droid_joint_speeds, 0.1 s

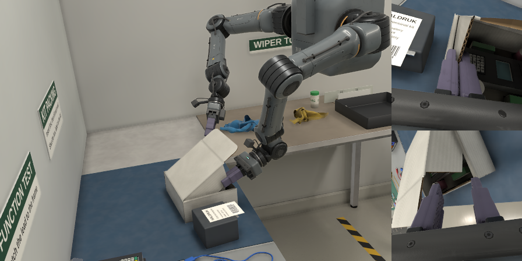R joints 84 63 -124 124 -9 -22 -28, 440 -157 173, 48 51 -72, -26 -70 -67, 40. L joints 83 11 -145 106 -24 -87 -8, 489 109 112, 92 1 -39, 4 -100 6, 6. Torso joints 495. Base. Camera 929 1284 797, -27 -89 -37, -94 33 -10

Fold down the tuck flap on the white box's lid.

[-0.13, 0.13, 0.08, -0.26, 0.22, 0.88, 0.17, 0.57, 0.00, 0.00, 0.00, 0.00, 0.00, 0.00, 0.00, 0.92, 0.000, 0.000, 0.000, 0.00]
